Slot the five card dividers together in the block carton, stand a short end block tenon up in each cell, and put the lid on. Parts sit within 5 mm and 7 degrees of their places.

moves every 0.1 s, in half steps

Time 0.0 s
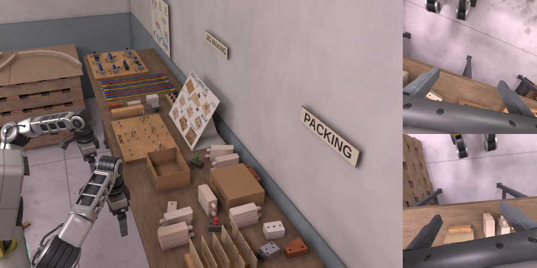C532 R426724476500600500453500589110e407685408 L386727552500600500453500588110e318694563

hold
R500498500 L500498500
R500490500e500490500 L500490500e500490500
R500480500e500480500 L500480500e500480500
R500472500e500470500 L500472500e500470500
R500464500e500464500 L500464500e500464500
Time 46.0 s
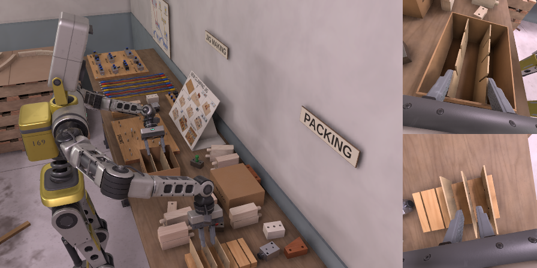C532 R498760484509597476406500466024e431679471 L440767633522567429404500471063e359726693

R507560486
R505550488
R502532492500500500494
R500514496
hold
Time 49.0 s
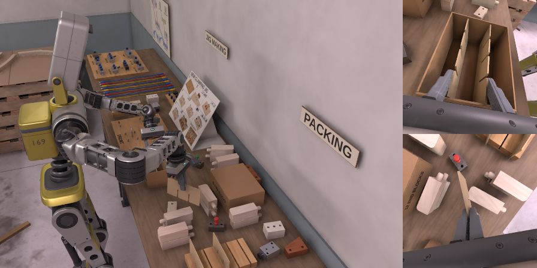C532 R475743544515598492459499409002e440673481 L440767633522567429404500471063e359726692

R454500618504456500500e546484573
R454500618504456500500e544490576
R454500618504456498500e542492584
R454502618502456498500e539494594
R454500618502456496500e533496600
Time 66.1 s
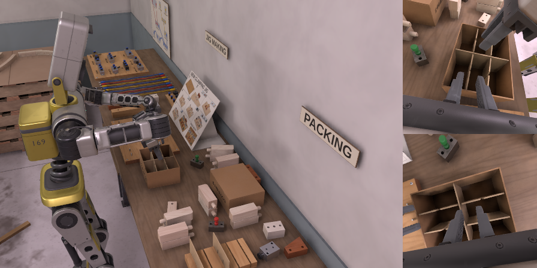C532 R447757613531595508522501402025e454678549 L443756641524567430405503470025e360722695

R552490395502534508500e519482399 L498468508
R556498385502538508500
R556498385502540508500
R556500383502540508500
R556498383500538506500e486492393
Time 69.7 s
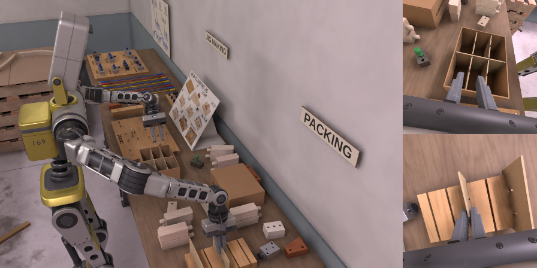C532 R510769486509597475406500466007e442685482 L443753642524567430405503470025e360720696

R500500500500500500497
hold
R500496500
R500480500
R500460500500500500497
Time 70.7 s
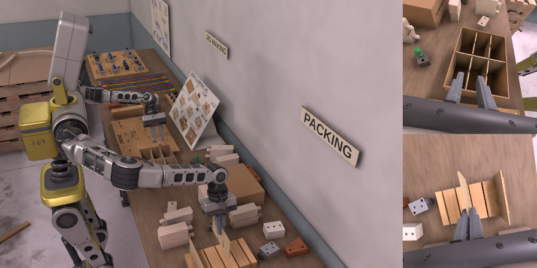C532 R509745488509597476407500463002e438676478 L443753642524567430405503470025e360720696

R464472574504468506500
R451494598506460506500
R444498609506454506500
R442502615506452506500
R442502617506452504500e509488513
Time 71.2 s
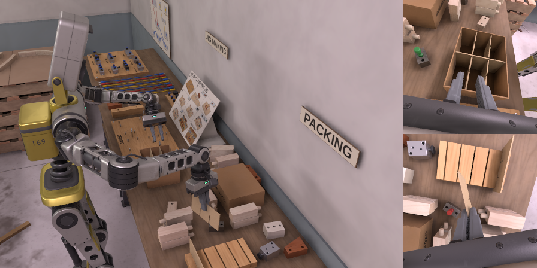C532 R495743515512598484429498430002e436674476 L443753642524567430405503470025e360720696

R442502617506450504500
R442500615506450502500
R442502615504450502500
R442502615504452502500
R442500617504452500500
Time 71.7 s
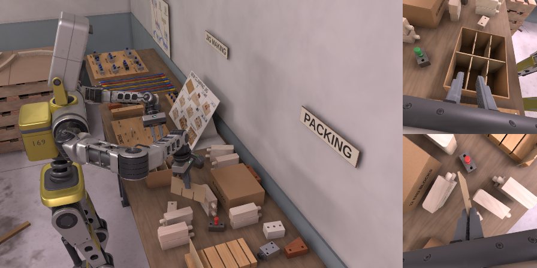C532 R479743547516599494468500405002e442672484 L443753642524567430405503470025e360720696

R442500617504450498500e537486560
R442502615504450498500e536482568
R444500613504452498500
R444500615502452496500
R442500615502452494500
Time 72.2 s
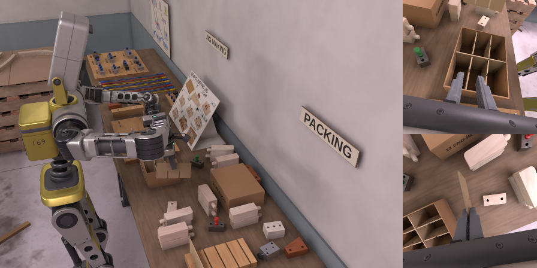C532 R463743578519598504514502401002e452669504 L443753642524567430405503470025e360720696

R442500615502452494500
R444500613502452494500e517496601
R446500607502454492500e509496599
R451502594500460492500e501498592
R467512564500472494500
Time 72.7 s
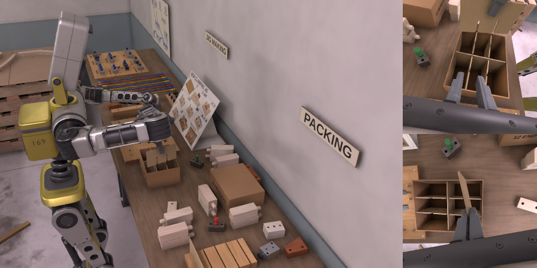C532 R449744606522597513552500415002e456668531 L443753642524567430405503470025e360720696

R484522535502486498500
R495518512502494500500
hold
R500500500
hold
R500502500
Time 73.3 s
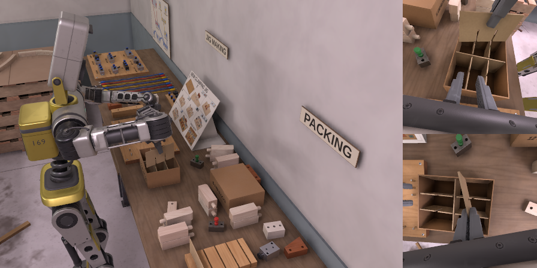C532 R448747609521597515556500417002e456671535 L443753642524567430405503470025e360720696

R500510500
R500516498500502500500
R500516498500508500500
R500512500500516500500
R500508500500532500500
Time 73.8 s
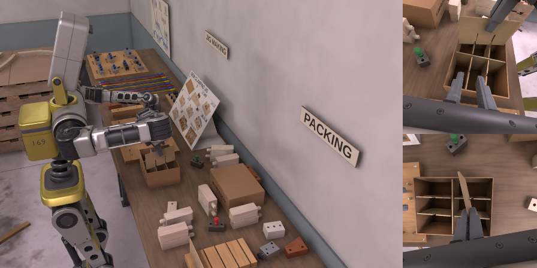C532 R448750609523597513548500412002e456672536 L443753642524567430405503470025e360720696

R500508498500542500500
R498520500500532500500
R500536500500518500500
R500544500
R500546500500502500500e499520512
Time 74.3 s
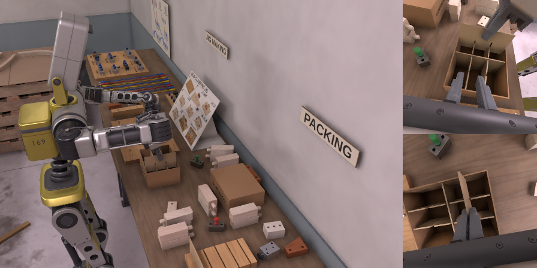C532 R448758608525597508529500404002e456677541 L443753642524567430405503470025e359720696

R500546500
R500546500
R500544500
R500542500
R500534500
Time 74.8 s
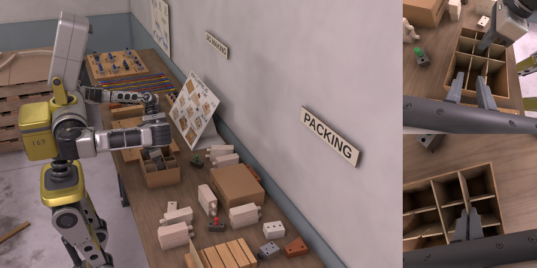C532 R448768608525597507528500404002e456683543 L443753642524567430405503470025e360720696

R500526500
hold
R500506500500498500522
hold
R502502500
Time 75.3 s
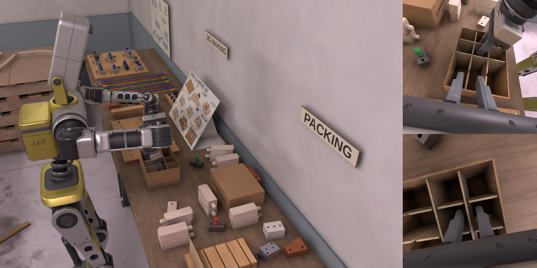C532 R448771608525597508529500404024e456685544 L443753642524567430405503470025e359720696

R500500500500500500500
R500496500 L498500502
R500478500 L495498512
R502458498 L493496526
R505440486500504500500 L488494539
R510432468500512502500e504450464 L483494547
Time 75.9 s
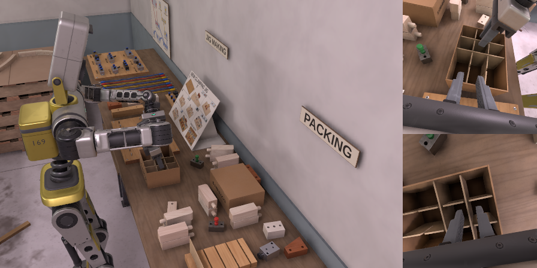C532 R448763607525597507528500404024e456680541 L441753647524567430405503470025e357718698

R522452433500524504500 L486494541
R531482400500534506500 L490494530
R536498380502540506500 L497498514
R539500376502542506500 L500500504
R539498376500544506500e478492383
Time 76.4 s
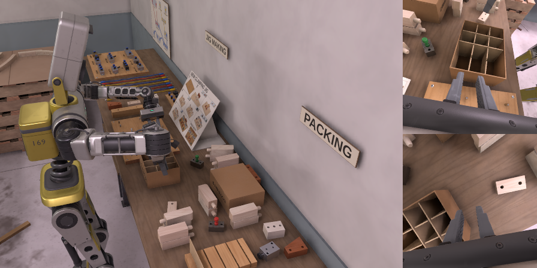C532 R456756581522598501497502400024e456675515 L439752653524567430405503470025e354716699

R539498376498544504500e470492394
R539498376498542504500e460496392
R539498376498542502500e452502395
R539498376498544502500e447504407
R539498376496544502500
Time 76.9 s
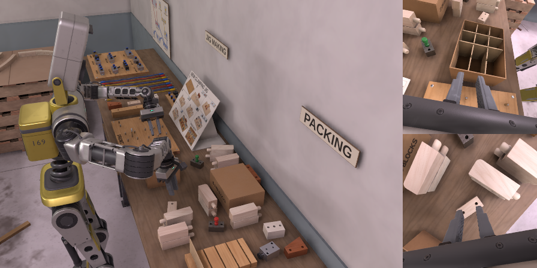C532 R467756548517598493458501409024e444675486 L439752653524567430405503470025e354716699

R539498376496542500500 L500500500
R539498376496542500500
R539496376496542498500
R541496376496544498500
R541498376496544498500
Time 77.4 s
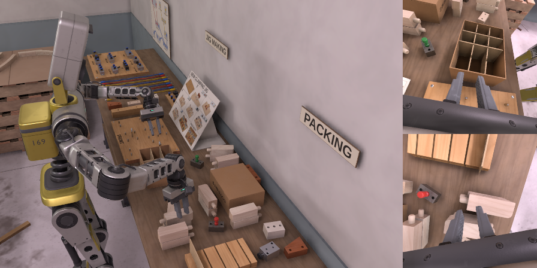C532 R477755514513598484425499434024e428679468 L439752653524567430405503470025e354716699

R539498378494542498500
R534498386494538496500
R532496398494536496500
R524498421496528496500
R517500447496518498500
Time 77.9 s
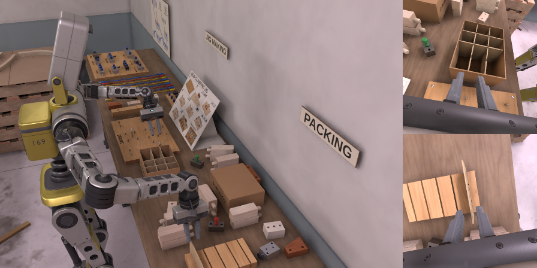C532 R486754485508597477407499463024e421681463 L439752653524567430405503470025e354716699

R509500474498508498500
hold
hold
R500500500
R500502500
R502520494
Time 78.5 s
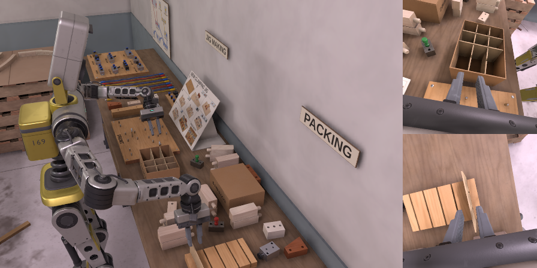C532 R487754482509597476406500466024e421681463 L439752653524567430405503470025e354716699

R505540490
R507556486
R507560484
R505548488
R502528494500500500494
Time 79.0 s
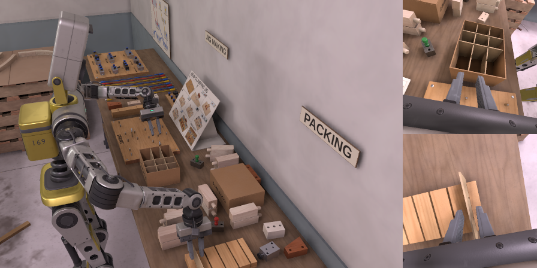C532 R489767478508597476406500466024e424683466 L439752653524567430405503470025e354716699

R500512498
hold
R500500500498500500494
hold
R500500500500500500496
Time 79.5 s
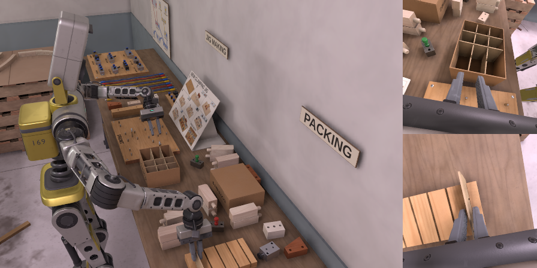C532 R489769478508596475406499466012e425683466 L439752653524567430405503470025e354716699

hold
R500500498500500500497
hold
R500500500
R500498500
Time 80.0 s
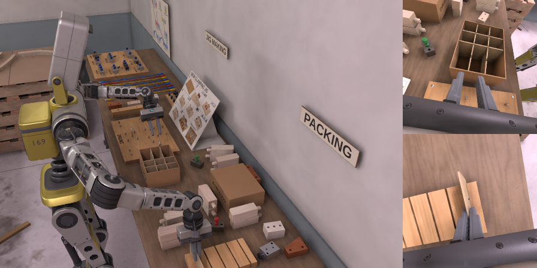C532 R489769478508596475406499466002e425683466 L439752653524567430405503470025e354716699

R500482500500500500497
R500462500
R500442502
R500426502500500500504
R500412502
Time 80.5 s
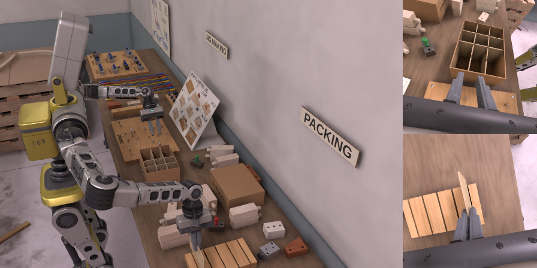C532 R489755478509596475406500466002e421682464 L439752653524567430405503470025e354716699

R498410508500496502500
R488436539502486502500
R478468573504476504500
R469490598504468506500e514488509 Le500502500
R466498614506462506500e523482515
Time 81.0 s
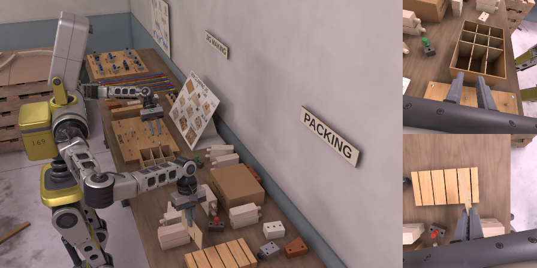C532 R483743495510597479415498448002e420680463 L439752653524567430405503470025e354716699

R464502620506460504500e531488520
R461504622506458504500e537486526
R461502622506458504500e542486530
R461500622504460504500e552486543
R461502622504460502500e557484553
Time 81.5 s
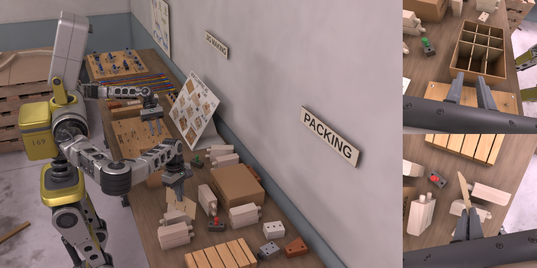C532 R473743528513598487441497420002e431676471 L439752653524567430405503470025e354716699

R464500620504460502500e557482559
R464500620504458502500e558486567
R464500620504458500500e558486579
R462500620504458500500e554484585
R462500620504460498500
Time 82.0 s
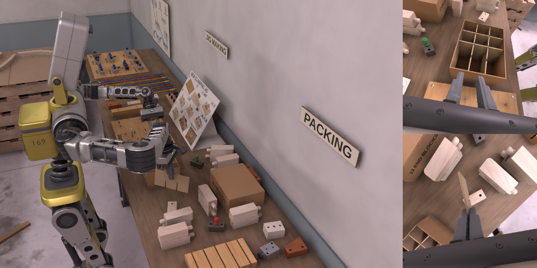C532 R463743561516599495476499403002e447671491 L439752653524567430405503470025e354716699

R464500620504460498500
R464500620504460498500
R462500620502458498500e528496610
R461500622502458496500e520498613
R463500622502460494500e510500615
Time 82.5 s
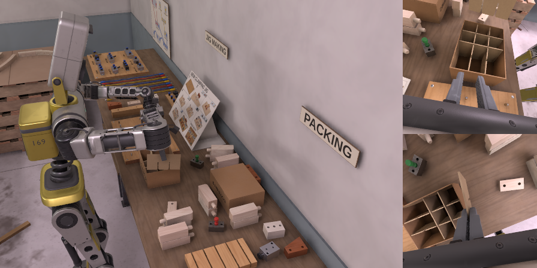C532 R452743594519598504514501401002e456670520 L439751653524567430405503470025e354716699

R464500620502460494500e500500612
R462500620502460494500
R462500618502460494500
R466500610502462494500
R471502599502466494500
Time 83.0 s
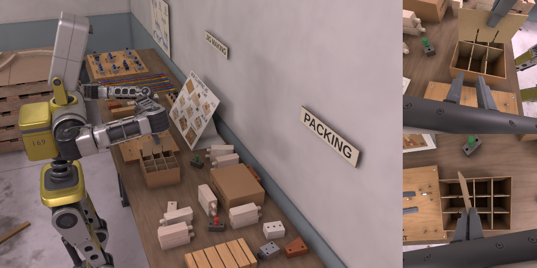C532 R443743625521597512549500413002e453672549 L439752653524567430405503470025e354716699

R480512567502476494500
R490522536502488496500
R497518512
hold
R502500500500500500500
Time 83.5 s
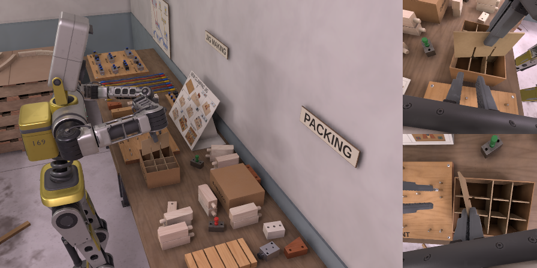C532 R440747632522596515556500417002e450675558 L439751653524567430405503470025e354716699

hold
hold
R500508498
R500518496
R500518496500506502500
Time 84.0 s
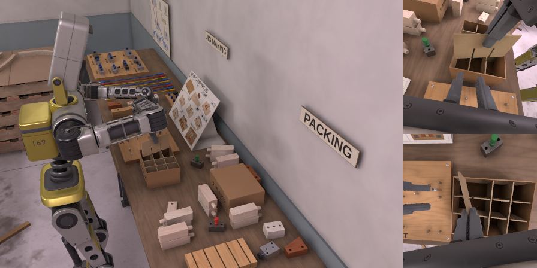C532 R441749632522596515556500417002e451676558 L439752653524567430405503470025e354716699

R500512498500516502500
R500506500500532500500
R500508500498542500500
R500524500500534500500
R500542502502518500500
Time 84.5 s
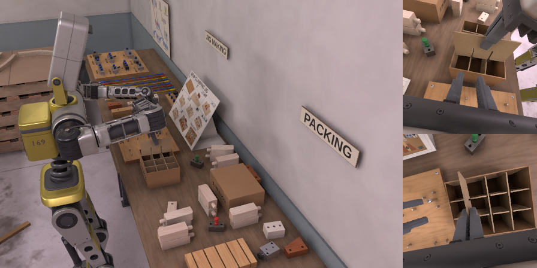C532 R441751631525596508531500405003e449678561 L439751653524567430405503470025e354716699

R496556502502508500500
R496560500
R500550498500500500500
R500556498
R500558498
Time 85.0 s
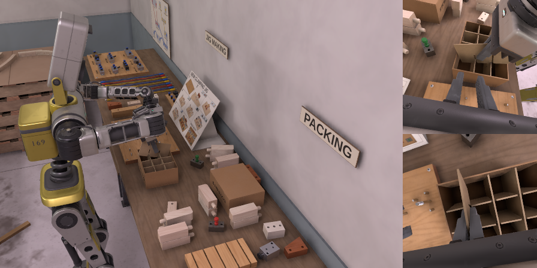C532 R440763632524597508529501404003e448684563 L439751653524567430405503470025e354716699

R500554498
R502554498e493520510
R504558496e494524508
R506556496e493526510
R504504502500500500500
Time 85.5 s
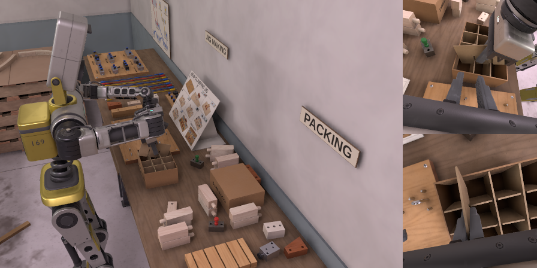C532 R440764632520598507529501404003e448686564 L439752653524567430405503470025e354716699

hold
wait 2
R502508500
R502506500
R502504500
R502502500
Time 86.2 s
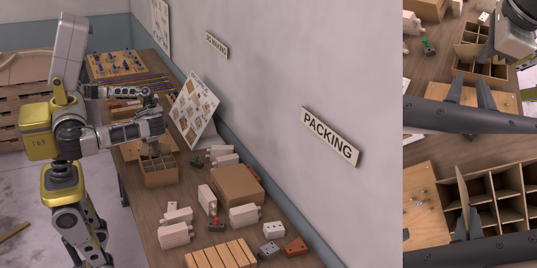C532 R440764632520598507529501404003e448685563 L439751653524567430405503470025e354716699

R502500500
R504496500500500494500
R506488502501498490500
R506480502503498484500
R506478502505498478500
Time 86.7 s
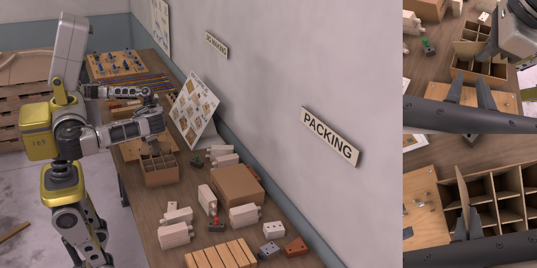C532 R441761633527596508529500404003e448683564 L439751653524567430405503470025e354716699

R506480502507500474500
R504482502507500476500
R502486500505500480500
R500494500503500490500
hold
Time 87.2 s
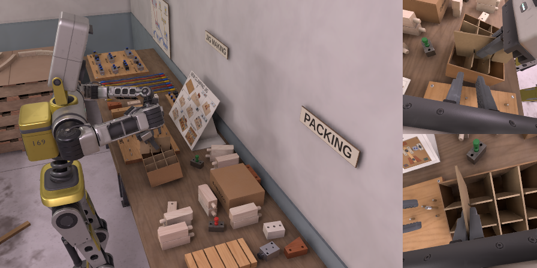C532 R442757633544589513530500404003e446679566 L439751653524567430405503470025e354716699

hold
hold
hold
R500500498
hold
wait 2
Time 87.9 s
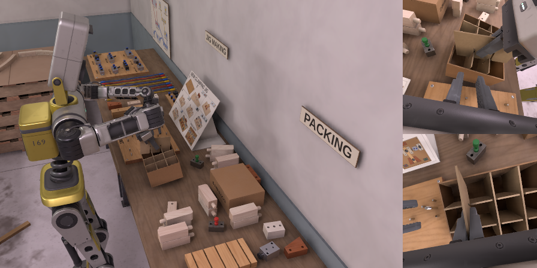C532 R442757633543589513530500404003e446679566 L439751653524567430405503470025e354716699

R504502500498500502500 L500500500500500500514
R508504500498500506500
R508506502497500510500
R508506502497500510500 L500502498
R508506502498500508500 L503506486
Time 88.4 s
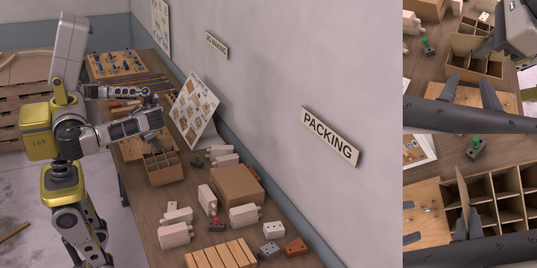C532 R444759633537592511530500404003e447680565 L439752653524567430405503470039e354716699

R508506502498500508500 L508512470500502502500
R508506502498500508500 L510514460
R510506503498500508500 L512516461498502504500
R508506502497500510500 L510514462
R506506502500500508500 L508514468500500502500
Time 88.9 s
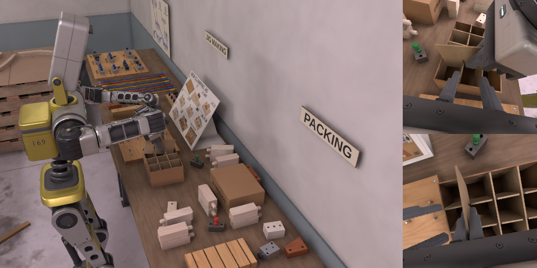C532 R446760634529595509529500404003e448682564 L442756643522567429404500471039e359720696

R504502502500500504500 L503508480
hold
R500500500
hold
L500502500
